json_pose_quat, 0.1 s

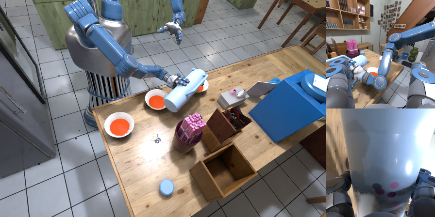R 635 -140 158, 93 -36 0, -4 -9 100, 103, tips 0 -60 117, 14 66 117, -16 66 117. L 448 66 358, -4 -100 -7, -99 3 12, 115, tips 0 72 116, 15 -71 117, -15 -71 117. Camera 604 -888 954, -5 57 -82, 95 29 14
{"right": {"position": [0.635, -0.140, 0.158], "rotation": [0.564, 0.602, 0.370, 0.428], "gripper": 0.103, "thumb": [0.000, -0.060, 0.117], "index": [0.014, 0.066, 0.117], "middle": [-0.016, 0.066, 0.117]}, "left": {"position": [0.448, 0.066, 0.358], "rotation": [0.518, 0.537, -0.496, 0.444], "gripper": 0.115, "thumb": [0.000, 0.072, 0.116], "index": [0.015, -0.071, 0.117], "middle": [-0.015, -0.071, 0.117]}}

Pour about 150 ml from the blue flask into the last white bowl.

{"right": {"position": [0.622, -0.162, 0.176], "rotation": [0.534, 0.621, 0.333, 0.466], "gripper": 0.088, "thumb": [0.000, -0.029, 0.116], "index": [0.014, 0.047, 0.121], "middle": [-0.015, 0.050, 0.120]}, "left": {"position": [0.447, 0.065, 0.358], "rotation": [0.517, 0.537, -0.497, 0.444]}}
